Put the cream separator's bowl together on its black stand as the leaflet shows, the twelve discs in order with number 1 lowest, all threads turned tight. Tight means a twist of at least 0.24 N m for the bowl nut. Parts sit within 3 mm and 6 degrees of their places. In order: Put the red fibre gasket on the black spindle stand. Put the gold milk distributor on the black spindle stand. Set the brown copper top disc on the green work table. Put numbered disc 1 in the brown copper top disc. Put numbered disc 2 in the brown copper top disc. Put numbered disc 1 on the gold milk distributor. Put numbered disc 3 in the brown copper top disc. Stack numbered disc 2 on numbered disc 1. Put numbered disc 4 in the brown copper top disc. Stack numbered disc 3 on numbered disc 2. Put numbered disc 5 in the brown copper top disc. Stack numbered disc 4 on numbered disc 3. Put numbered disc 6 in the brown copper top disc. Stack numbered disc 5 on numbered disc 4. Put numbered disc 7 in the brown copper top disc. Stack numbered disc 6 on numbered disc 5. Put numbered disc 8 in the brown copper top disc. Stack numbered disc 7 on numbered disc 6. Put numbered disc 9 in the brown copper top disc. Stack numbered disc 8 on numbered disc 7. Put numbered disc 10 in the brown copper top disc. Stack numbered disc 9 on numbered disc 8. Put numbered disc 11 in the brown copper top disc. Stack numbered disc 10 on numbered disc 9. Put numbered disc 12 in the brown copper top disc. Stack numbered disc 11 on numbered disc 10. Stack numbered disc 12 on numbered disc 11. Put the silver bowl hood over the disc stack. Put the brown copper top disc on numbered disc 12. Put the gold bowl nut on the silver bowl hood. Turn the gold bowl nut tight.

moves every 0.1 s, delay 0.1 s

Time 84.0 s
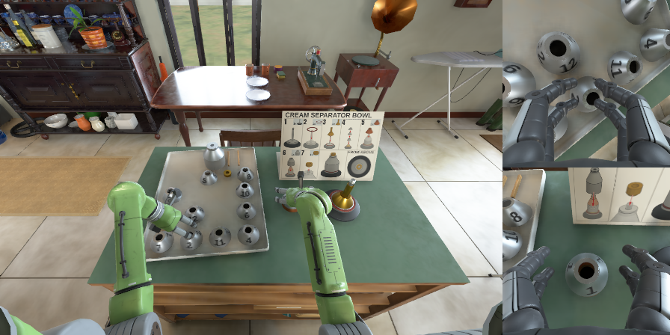C545 R542663374498571571600500503108t518438647i518562646m482562646r482438647e548636255 L445664338535592516583477450020t518518647i518481647m482481647r482519647e446621257

L496509506t500494500i500505500m500505500r500495500
Lt500494500i500505500m500505500r500495500
Lt500494500i500505500m500501500r500494500
L500499498t500494500i500505500m500499500r500500499
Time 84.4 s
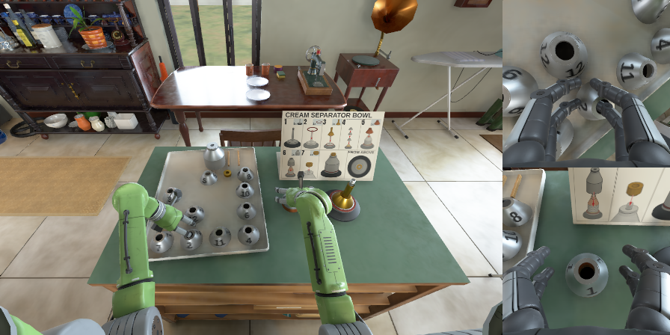C545 R542663374498571571600500504108t518438647i518562646m482562646r482438647e549636255 L444667340535592516583477450008t518510647i518486647m482486647r482515647e446622258

Lt500494500i500505500
Li500505500r500502500
Li500506500
Lt500497498i500504498m500504498r500497499
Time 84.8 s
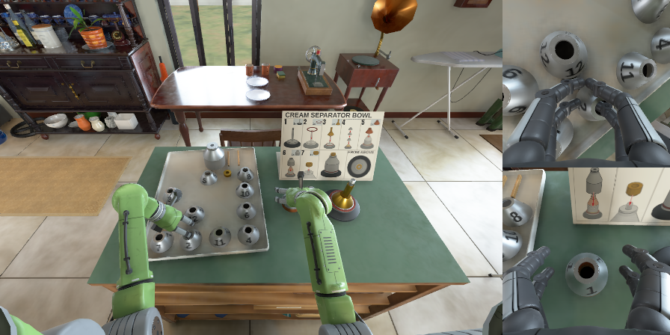C545 R542663374498571571600500504108t518438647i518562646m482562646r482438647e548636255 L444667340535592516583477450000t518505647i518491647m482484647r482515647e445622258

Lt500495498i500505497m500506498r500494498
Lm500506498
Lt500495498i500505498m500505499
Li500506498
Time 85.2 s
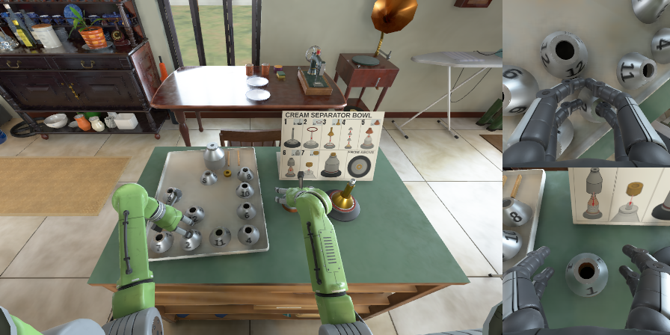C545 R542663374498571571600500504108t518438647i518562646m482562646r482438647e549636255 L444667340535592516583477450000t518504647i518491647m482489645r482511645e446622258

hold
hold
hold
hold
